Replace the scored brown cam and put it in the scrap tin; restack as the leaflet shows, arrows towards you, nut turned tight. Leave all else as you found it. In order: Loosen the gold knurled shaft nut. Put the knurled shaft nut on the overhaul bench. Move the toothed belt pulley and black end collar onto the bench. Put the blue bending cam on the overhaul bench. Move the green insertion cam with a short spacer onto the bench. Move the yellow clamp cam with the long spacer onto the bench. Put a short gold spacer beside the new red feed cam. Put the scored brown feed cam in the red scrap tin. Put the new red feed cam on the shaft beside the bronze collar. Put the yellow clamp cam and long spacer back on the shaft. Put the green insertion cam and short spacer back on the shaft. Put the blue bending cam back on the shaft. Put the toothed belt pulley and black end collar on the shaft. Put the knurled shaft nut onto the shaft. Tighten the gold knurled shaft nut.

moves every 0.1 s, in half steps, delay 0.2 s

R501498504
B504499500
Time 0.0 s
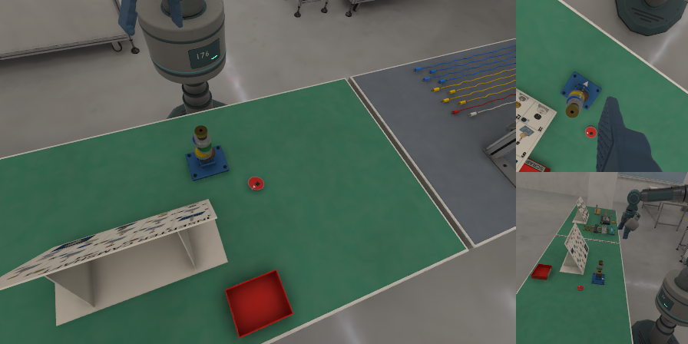C561 R461584391500600500578500563090e444507484

B515495500
B530491500
B543486501
B553483501
R500498500 B559481501
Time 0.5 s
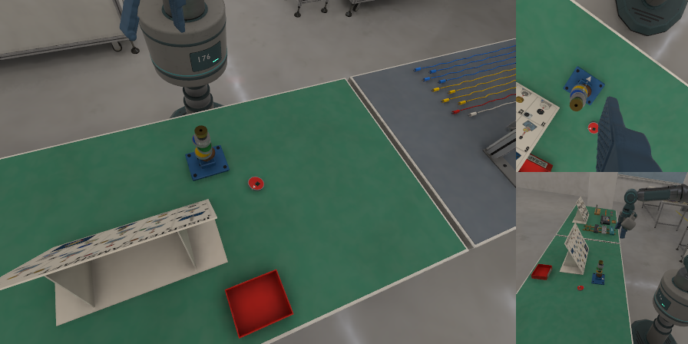C561 R465584381500600499578500563090e448507473

B560482500
B556483500
B548485500
B536489501
B520494500
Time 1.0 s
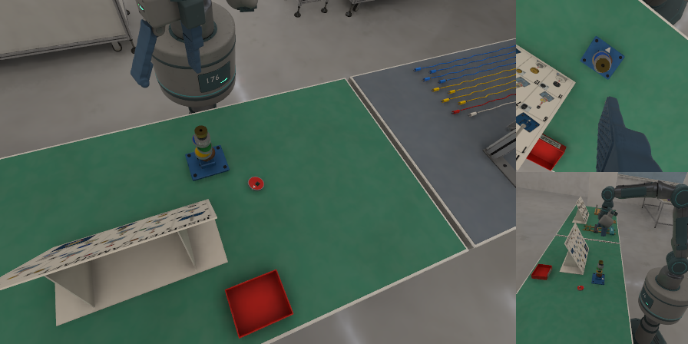C561 R476584353500600500578500563090e458507446

hold
hold
hold
hold
hold
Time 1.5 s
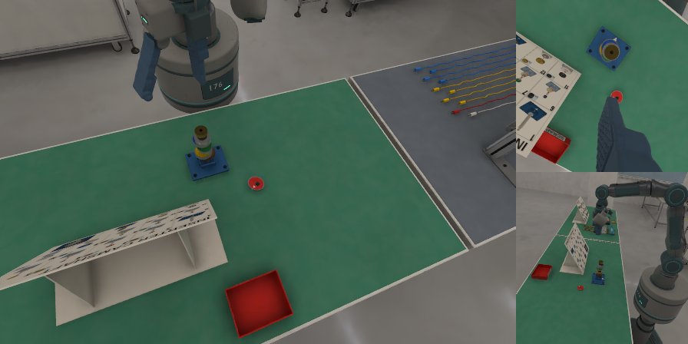C561 R478584350500600499578500563090e460506442

hold
hold
R499504504500516500480
R495514505500536500500
R491526508500568500500
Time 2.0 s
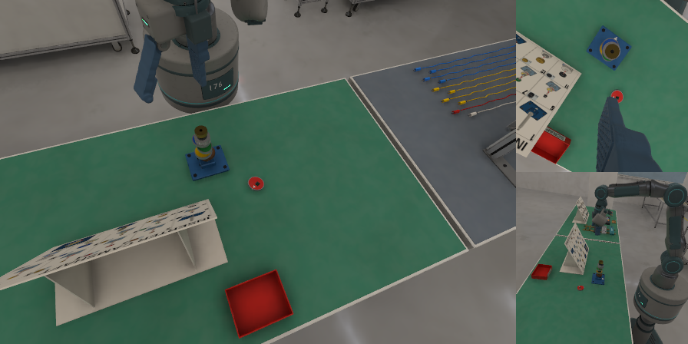C561 R478584349500600500580500560090e460507441

R488536513498592500500
R486542513498608500500
R484544513500612500500
R484544513500614500500
R486544513498616502500
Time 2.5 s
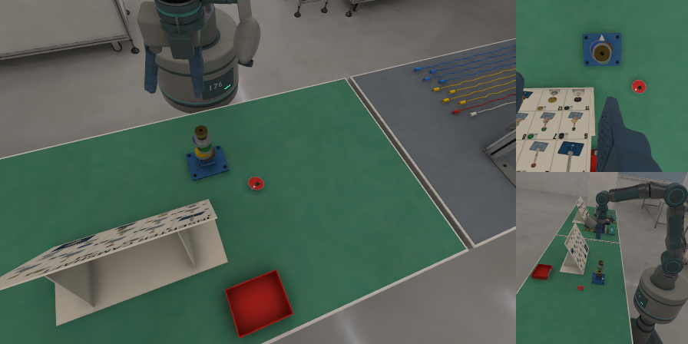C561 R475594351500600500599500486070e459507442

R486544513498616502500
R486544513498614500500
R484544513500614500500
R484544513500614500500
R486544513498614502500
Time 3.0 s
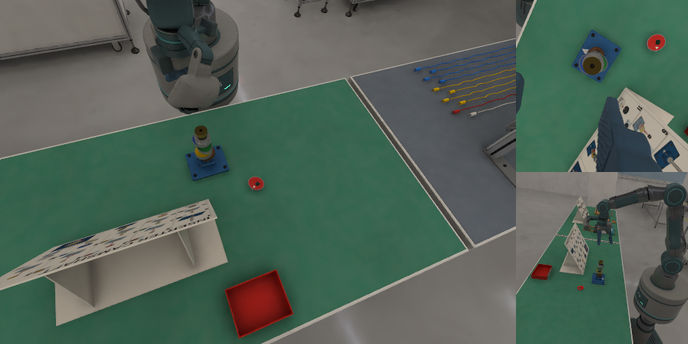C561 R471606353500600500541500409070e459507441

R486546513498614502500
R486544513498616502500
R484544511500616500500
R484542511500612500500
R486542513500604500500
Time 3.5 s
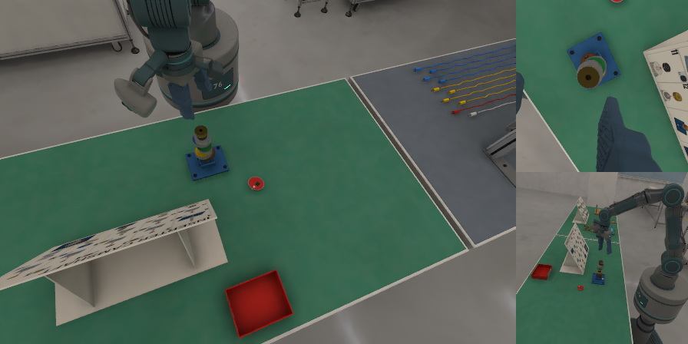C561 R468618355500600500445500417070e458508438

R492532510498582502500
R494520509498556502500
R497506505500528500500
R499500504
R500498502500500500500
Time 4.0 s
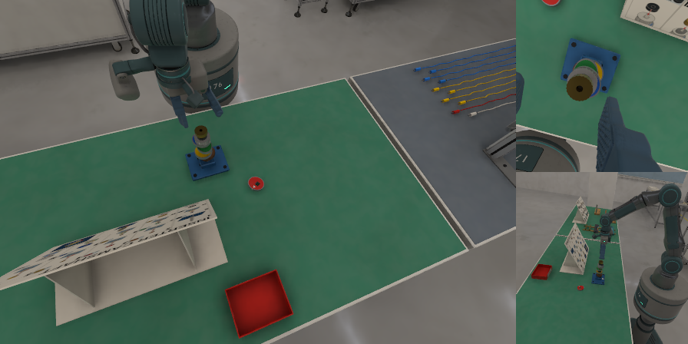C561 R465625357500600500406500465070e458508436

hold
hold
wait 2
R499494506
hold
hold
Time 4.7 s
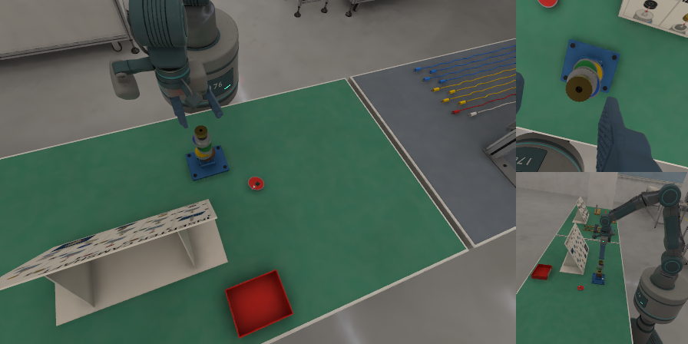C561 R465625357500600500406500465070e458508436

hold
hold
R505516505500500500482
R507540507
R509568506500502500500
R507578505
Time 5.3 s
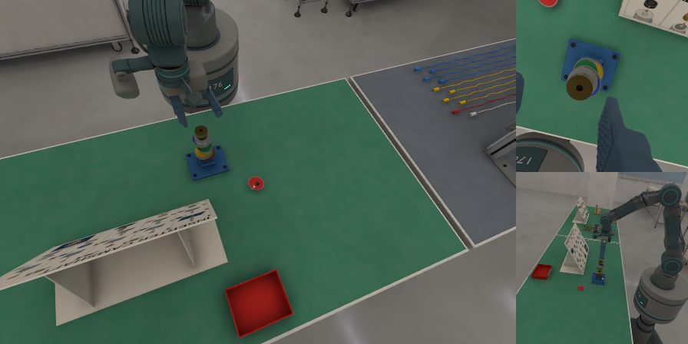C561 R466627358500600500406500465062e458509434

R508560509
R510530508498500500488
R507508507
R503502504500500500460
R500498502
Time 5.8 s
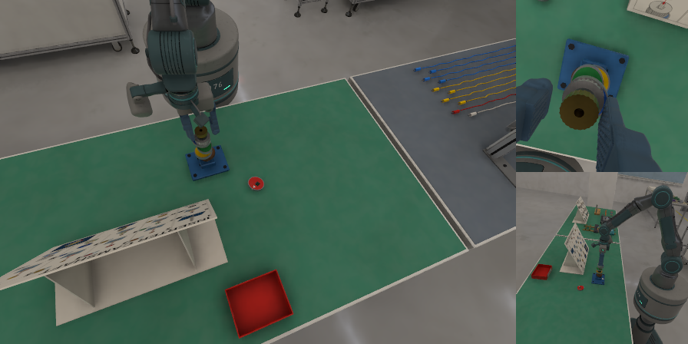C561 R468641359500600500406500466040e460512428

R500498502
hold
R500498500500492498500
R503498495500450498500
R508498490500402498500
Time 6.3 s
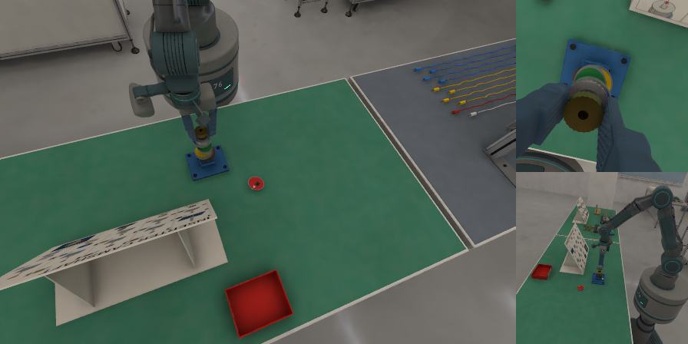C561 R468642359500600500406500466033e460512427

R512496489498374500500
R515496493498370500500
R517496494500370498500
R518496498500370498500
R519496504500372498500
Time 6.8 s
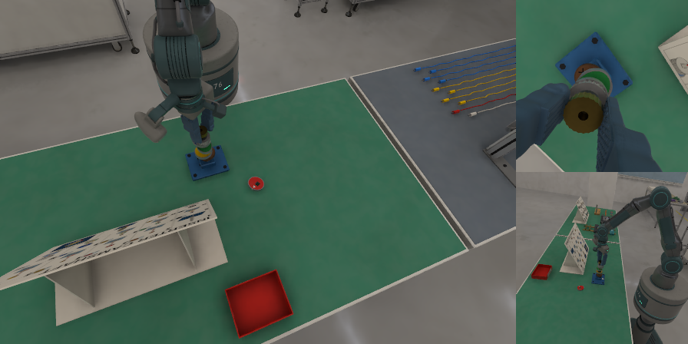C561 R471642356500600500467500406032e461513426

R520496506500372498500
R519496510500372498500
R515496515502372498500
R512496518502372498500
R508496521502372498500
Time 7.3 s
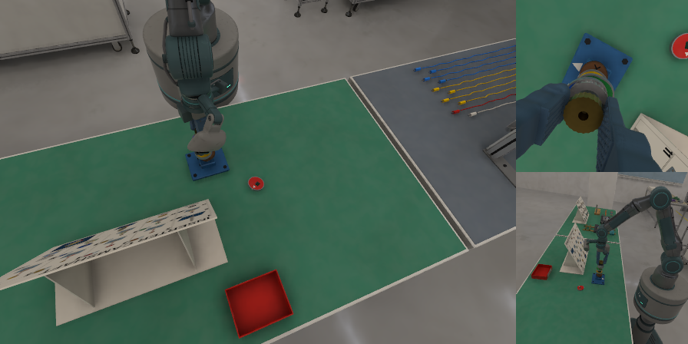C561 R475642357499600499571500429032e463513427

R504496522502372498500
R501496522502372500500
R497496523504372499500
R492496522504372499500
R490496519504372499500
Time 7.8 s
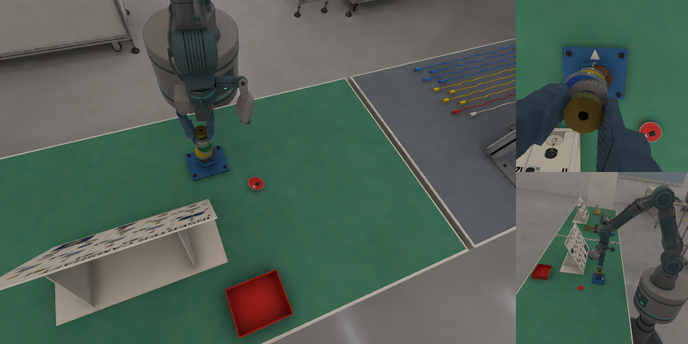C561 R476642361500600499594501533032e463511430

R487496517502372500500
R484496513502372500500
R482496510502372502500
R483496506502372502500
R482494502502372502500
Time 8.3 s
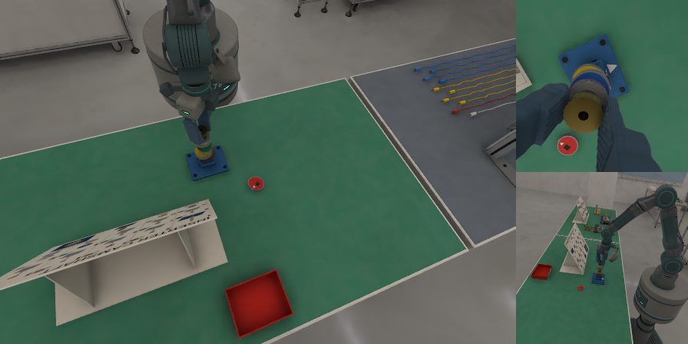C561 R473642364500600499511501599032e461510432

R483494497502372502500
R484492493502372502500
R488492490500372502500
R492490489500380502500
R494490493500422502500
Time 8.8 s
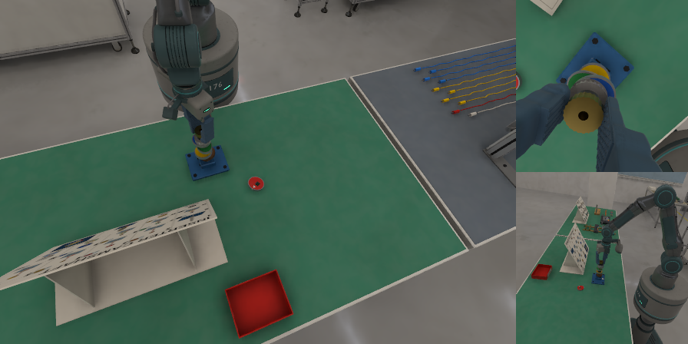C561 R469642362501600500415501553032e459511430

R498490498498468502500
hold
hold
R499492504500500500513
hold
